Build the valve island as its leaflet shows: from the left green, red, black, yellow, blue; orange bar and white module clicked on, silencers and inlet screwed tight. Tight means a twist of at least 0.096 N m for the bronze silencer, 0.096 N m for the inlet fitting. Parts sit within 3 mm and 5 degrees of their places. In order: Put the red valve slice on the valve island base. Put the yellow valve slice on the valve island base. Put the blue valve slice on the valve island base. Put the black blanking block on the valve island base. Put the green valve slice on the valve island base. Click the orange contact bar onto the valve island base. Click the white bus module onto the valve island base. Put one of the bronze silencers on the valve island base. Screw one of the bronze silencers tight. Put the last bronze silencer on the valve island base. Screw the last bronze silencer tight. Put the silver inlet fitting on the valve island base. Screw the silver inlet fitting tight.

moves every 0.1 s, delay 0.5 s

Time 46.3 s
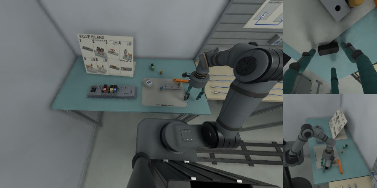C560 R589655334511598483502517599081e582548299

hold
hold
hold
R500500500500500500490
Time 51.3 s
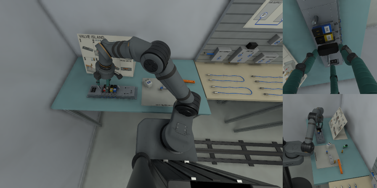C560 R433639344466594500546517413065e511559320

R500505500
R500505500
hold
hold
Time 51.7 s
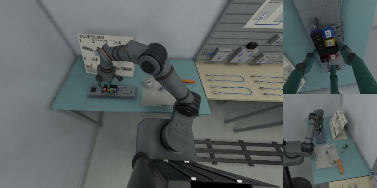C560 R432645344467594499547516413065e509562321

hold
hold
R501500500500500500510
R501500500500500500509
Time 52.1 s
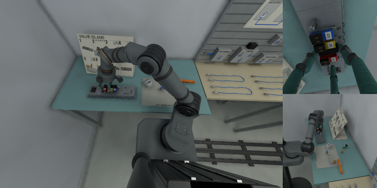C560 R432648344467594499547515413065e508562321

hold
R500500500
hold
hold
R500493500
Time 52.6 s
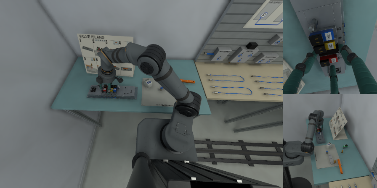C560 R432648344467594499547516413065e508563321

R500481500
R506470503502500500500
R519465509505500501500
R534470518509500502500
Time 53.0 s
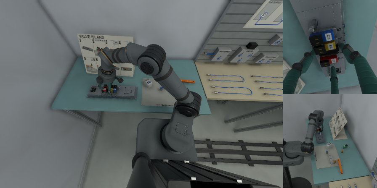C560 R433648344467595499547515413074e508563321

R545479525514500501500e542484484
R550487530516501499500
R551492532517501497500
R551495534516501495500
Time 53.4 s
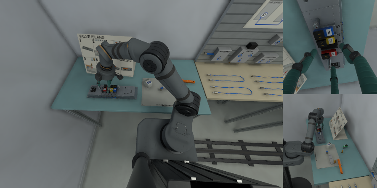C560 R435639345467594501547518414074e511559320

R552497534515501493500
R552498535512500492500
R550499535509499492500
R550502535504499493500
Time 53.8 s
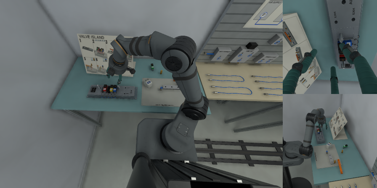C560 R455630357466591522546537419074e528551314

R550504534499499495500
R550506535494498498500
R548508535487496501500
R545510534482495504500e515520546
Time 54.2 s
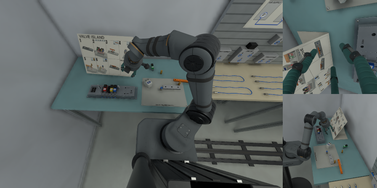C560 R477629373474587541550548428074e541547310

R540512535480494507500
R533515532481494509500
R523518528483494510500
R514519522487496509500
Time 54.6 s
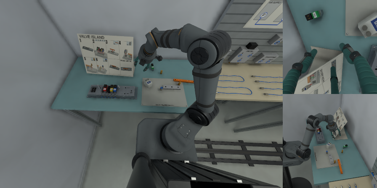C560 R500631389478591536555542428074e549547315

R505517514492498506500
R500512507496499503500
R499505503
hold
